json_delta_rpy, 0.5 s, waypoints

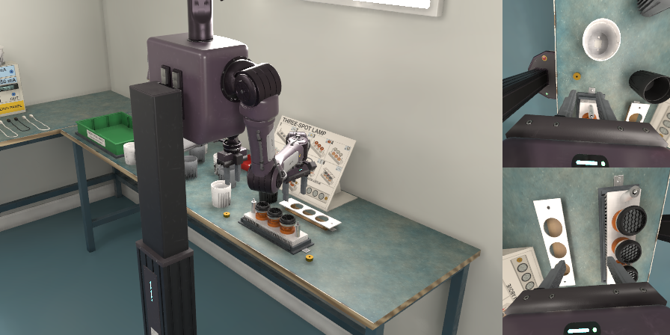R 440 -12 129, -1 0 -100, -100 -1 1, 79. L 315 199 150, 0 0 -100, 100 2 0, 38. Base. Camera -851 -1293 1018, 59 70 -40, 76 -64 0

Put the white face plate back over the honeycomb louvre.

{"right": {"position": {"x": 82.0, "y": 0.4, "z": -29.4}, "rotation": {"roll": 0.4, "pitch": -0.6, "yaw": 0.2}}, "left": {"position": {"x": -0.3, "y": -0.6, "z": -0.2}, "rotation": {"roll": 0.0, "pitch": 0.2, "yaw": 0.1}}, "base": {"forward": -0.1, "left": 0.0, "turn_left": 0.0}}
